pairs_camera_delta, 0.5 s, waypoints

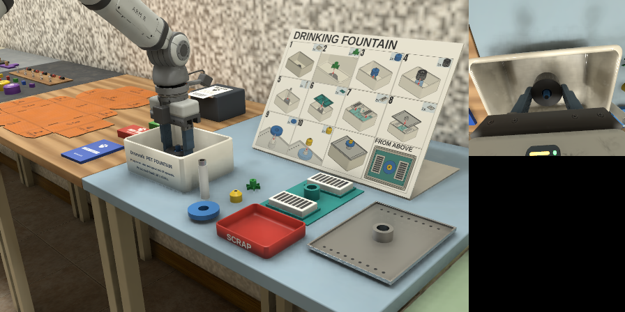R -122 -8 1125, 5 93 37, 72 22 -66, 58. Camera 444, -6 -93 -37

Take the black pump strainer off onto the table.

position x=-1 y=-23 z=-9 grip=-10
